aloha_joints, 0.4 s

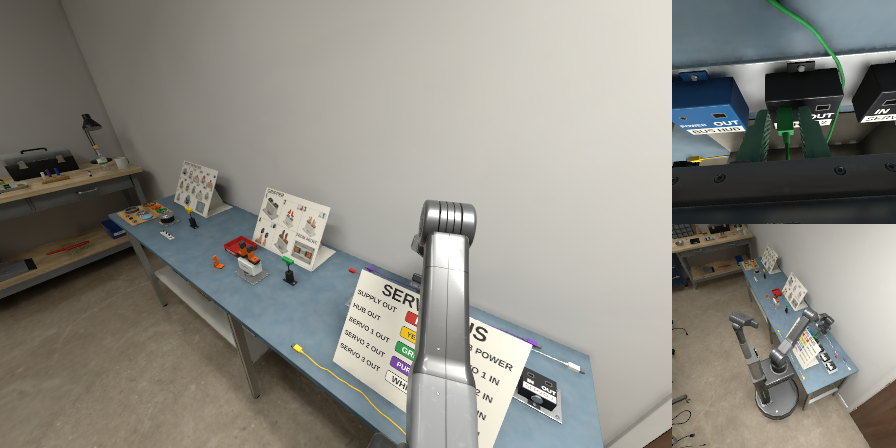R joints -20 66 56 12 91 -162, 560 166 63, -57 0 -82, -1 -100 0, 28. Torso joints 538. Base. Camera -93 54 755, 71 50 -50, 58 -82 0
[-0.356, 1.146, 0.981, 0.205, 1.591, -2.835, 0.25, 0.538, 0.000, 0.000, 0.000]

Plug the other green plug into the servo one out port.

[-0.356, 1.100, 0.984, 0.206, 1.633, -2.826, 0.25, 0.538, 0.000, 0.000, 0.000]
